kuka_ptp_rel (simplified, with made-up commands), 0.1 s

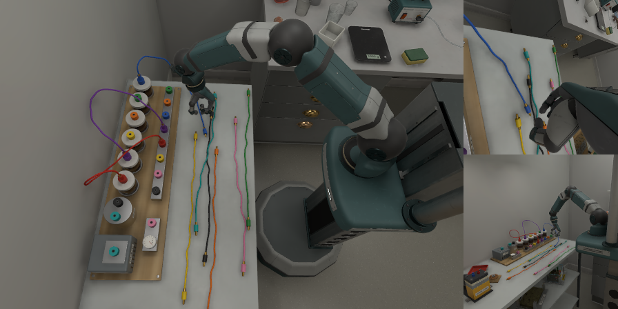R joints 27 54 77 66 120, 554 -230 106, 27 45 -85, -82 -36 -45, 4, tips 17 33 107, 18 61 107, 6 43 71. Torso joints 747. Base. Camera 477 358 994, -5 -44 -90, -100 -1 6

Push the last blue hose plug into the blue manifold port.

PTP_REL {A1 -0.39, A2 3.38, A3 -4.11, A4 4.57, A5 5.52}
GRIP(11.6)
